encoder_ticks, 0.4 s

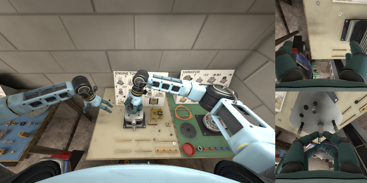R joints 70 20 -83 95 -91 83 31, 379 37 1027, -25 24 -94, -73 -68 3, 6, tips 18 -11 130, 19 12 130, -19 5 128, -19 -6 128. L joints 70 66 -86 120 -104 82 -35, 398 246 1004, -1 0 -100, 0 -100 0, 112, tips 19 77 124, 19 -77 124, -19 -77 124, -19 77 125. Torso joints 833. Base. Head 0 52. Camera 130 1 1526, 62 0 -79, 0 -100 0
2848,2271,1104,3133,1017,2987,2400,6,18,-11,130,19,12,130,-19,5,128,-19,-6,128,2845,2794,1071,3410,866,2983,1645,112,19,77,124,19,-77,124,-19,-77,124,-19,77,125,833,0,0,2048,2047,2635

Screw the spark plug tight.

2804,2354,1107,3330,739,2891,3258,0,18,3,124,19,-10,120,-19,-8,121,-19,8,120,2846,2794,1072,3411,866,2985,1646,112,19,78,124,19,-77,124,-19,-77,124,-19,77,124,832,0,0,2048,2047,2635
